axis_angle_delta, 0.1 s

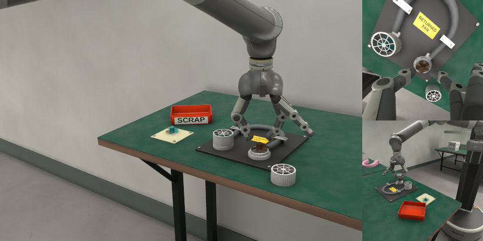R 534 -566 77, 0 0 -100, 24 -97 0, 30, tips 0 -28 176, 30 122 160, 0 26 178, -30 124 157. Camera -487 -722 508, 88 32 -36, 33 -94 -5

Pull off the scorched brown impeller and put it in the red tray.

position: 0.0 0.0 -1.1; gripper: 3.1; thumb: 0.0 0.0 0.0; index: 0.0 0.4 -0.4; middle: 0.0 0.0 0.0; ring: 0.0 0.0 0.0
